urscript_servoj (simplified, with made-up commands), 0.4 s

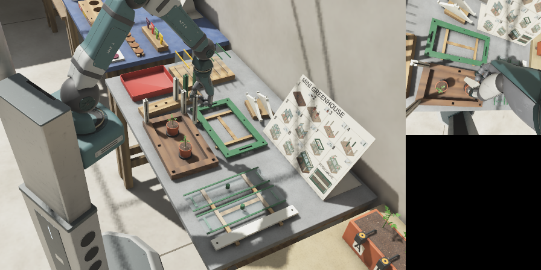R joints 17 28 114 38 39, 474 -94 243, -34 50 -80, 44 -66 -61, 6, tips 14 46 121, 23 65 94, 5 70 98. Torso joints 768. Base. Camera -506 -892 1233, 59 44 -68, 63 -77 5
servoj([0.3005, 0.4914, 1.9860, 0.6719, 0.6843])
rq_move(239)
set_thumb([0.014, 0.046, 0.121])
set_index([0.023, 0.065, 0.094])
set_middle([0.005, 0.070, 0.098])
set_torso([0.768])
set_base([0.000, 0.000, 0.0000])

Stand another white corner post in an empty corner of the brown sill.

servoj([0.4660, 0.5364, 1.9959, 0.6180, 1.0688])
rq_move(255)
set_thumb([0.014, 0.055, 0.117])
set_index([0.023, 0.064, 0.094])
set_middle([0.005, 0.069, 0.099])
set_base([0.000, 0.000, 0.0001])
